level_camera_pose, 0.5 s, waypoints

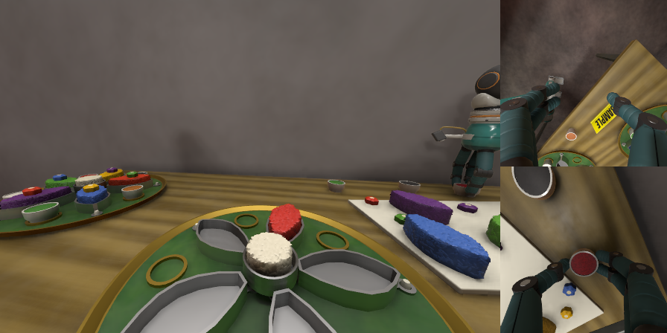R 535 139 388, -2 100 1, 62 1 78, 36, tips 0 -28 146, 12 25 146, -12 25 147. L -481 15 -10, 0 100 -1, -43 0 90, 70, tips 0 44 145, 12 -43 146, -12 -43 147. Base. Camera 168, 0 23 97, 100 0 0
R634535347498600501562501578036t500500500i500500500m500500500 L380504247500600499457500590070t500500500i500500500m500500500 B500500500

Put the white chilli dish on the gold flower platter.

R622521343499600500549500587019t500510498i500495498m500494499 L380504247499600501457499590070m500499500
